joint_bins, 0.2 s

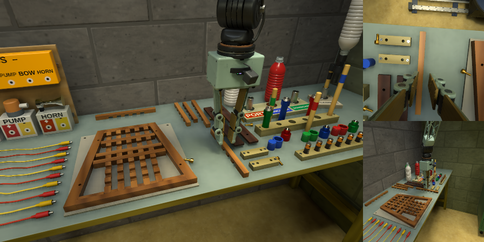R joints 46 58 88 1 34 -42, 638 -626 67, 0 1 -100, 8 100 1, 26. Torso joints 221. Base. Camera 152 -356 429, 84 -23 -50, -27 -96 -2

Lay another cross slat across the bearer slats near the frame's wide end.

130 131 127 130 125 114 37 128 128 128 128
